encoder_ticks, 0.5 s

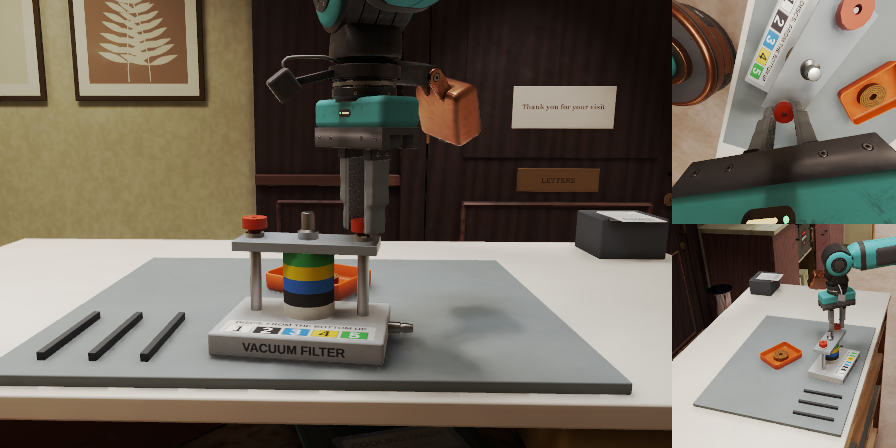R joints 7 4 91 0 85 76, 693 -76 140, 0 0 -100, 99 12 0, 24. Base. Camera 218 211 231, 87 -47 -17, -47 -88 0
2125,2091,3081,2045,3019,2915,24,0,0,2048

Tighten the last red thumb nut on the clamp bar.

2125,2091,3081,2045,3020,2983,0,0,0,2048
